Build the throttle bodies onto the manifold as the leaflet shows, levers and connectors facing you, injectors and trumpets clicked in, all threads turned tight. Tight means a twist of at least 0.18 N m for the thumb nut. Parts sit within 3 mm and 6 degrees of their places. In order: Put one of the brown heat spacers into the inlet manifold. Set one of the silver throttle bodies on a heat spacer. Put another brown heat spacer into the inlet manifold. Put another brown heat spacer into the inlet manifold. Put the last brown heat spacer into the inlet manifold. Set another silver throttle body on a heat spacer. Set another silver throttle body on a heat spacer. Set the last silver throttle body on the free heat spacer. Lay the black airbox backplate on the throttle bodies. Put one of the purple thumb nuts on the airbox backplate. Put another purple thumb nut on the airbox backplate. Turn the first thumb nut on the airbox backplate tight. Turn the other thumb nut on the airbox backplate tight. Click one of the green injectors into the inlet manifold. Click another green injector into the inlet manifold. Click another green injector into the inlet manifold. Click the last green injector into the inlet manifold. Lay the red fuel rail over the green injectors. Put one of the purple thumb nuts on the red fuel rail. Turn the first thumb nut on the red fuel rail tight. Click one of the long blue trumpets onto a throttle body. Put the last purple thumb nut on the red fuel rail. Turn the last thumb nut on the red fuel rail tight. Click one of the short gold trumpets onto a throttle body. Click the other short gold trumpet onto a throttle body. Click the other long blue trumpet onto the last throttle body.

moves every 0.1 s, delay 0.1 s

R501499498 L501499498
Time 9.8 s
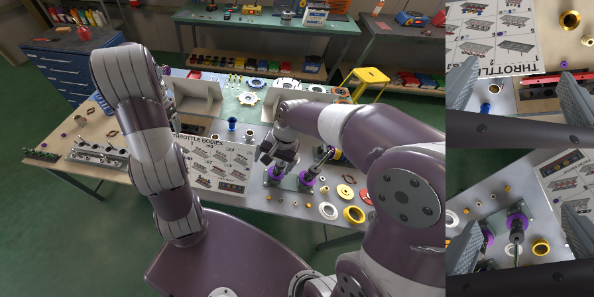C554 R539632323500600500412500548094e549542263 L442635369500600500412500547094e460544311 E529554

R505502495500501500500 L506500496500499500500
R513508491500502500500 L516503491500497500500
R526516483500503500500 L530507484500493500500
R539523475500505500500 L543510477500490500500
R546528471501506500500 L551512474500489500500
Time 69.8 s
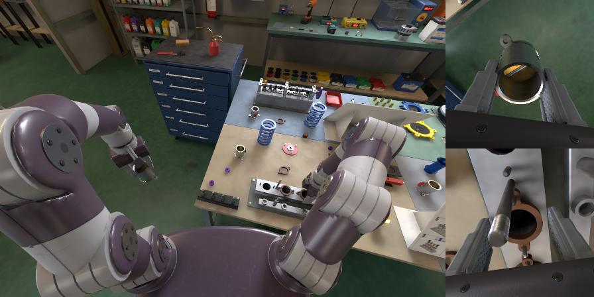C552 R597700331501600501474501403066e582578311 L427635325500600500416500445050e445540271 E500552

R499448500500501500500
R498448504500507500500
R496458508500515501510
R494474514500525501500
R492487520499535501500
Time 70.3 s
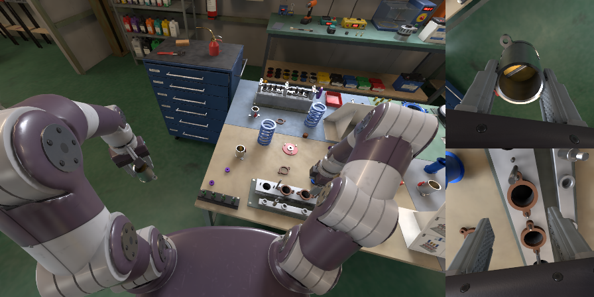C552 R597677333501600501465502407067e575562302 L427635326500600500416500445050e446540271 E500552

R490495524499541501500
R489498525500544500500
R488499525501546500500
R488499525501547501500
R488500525500546501500
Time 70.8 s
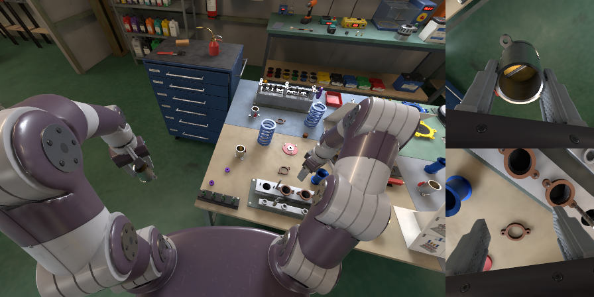C552 R591674345501600500411501455076e570563307 L427635325500600500416500445050e446540271 E500552

R489499525500546500500
R489499525501545500500
R489499525501545500500
R489500524500545500500
R489500524500545500500
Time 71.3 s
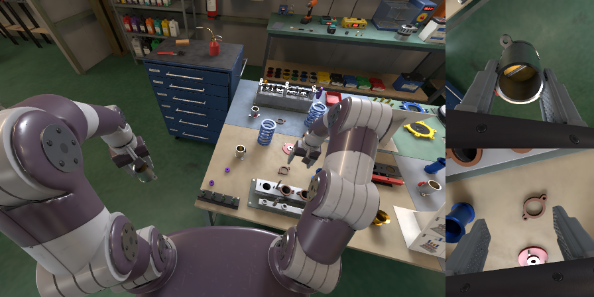C552 R585674359501600500407501536076e567567314 L427635325500600500416500445050e446540271 E500552

R489503523501543500500
R490509521501538500500
R493520514501528500500
R496530508501516500500
R498538503501507500500
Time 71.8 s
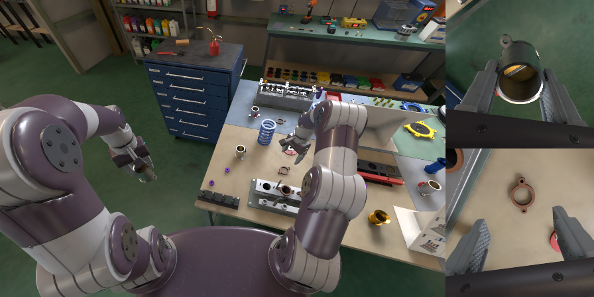C552 R580678371500600499453501588076e564575322 L427635325500600500416500445050e446540270 E500552

R500540500
R500532498
R500520498501500500500
R500509499
hold
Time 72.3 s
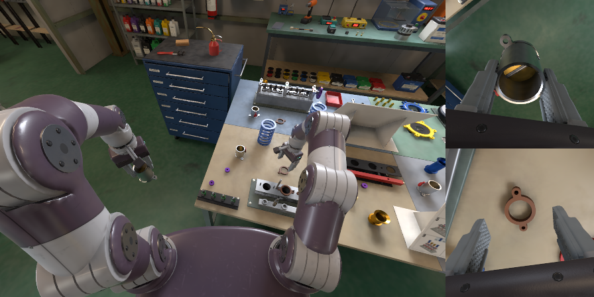C552 R579696372500600499459501591076e566587327 L427635325500600500416500445050e446540270 E500552

hold
hold
R502503499
R504509499
R507518500
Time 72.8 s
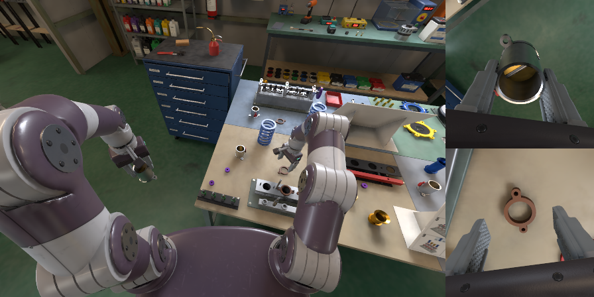C552 R580697372500600500459500591076e566588327 L427635325500600500416500445050e446540270 E500552

R509525502
R508526501
R506524501
R504520500
R501517499501500500500
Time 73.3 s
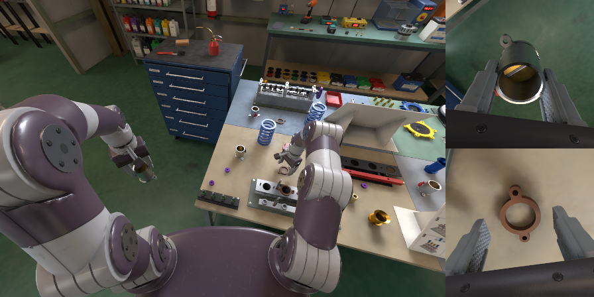C552 R584709373500600499459501591076e569599330 L427635325500600500416500445050e446540270 E500552

R500509499
hold
hold
hold
R499499499500500500460
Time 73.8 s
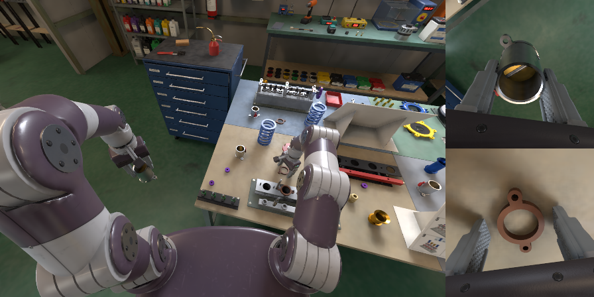C552 R584714373500600500459500591076e570603331 L427635325500600500416500445050e446540270 E500552

R500499499500500500460
R500499500500500500460
R500499500500500500490
R499499499500500500490
R500499499500500500490
R500499499
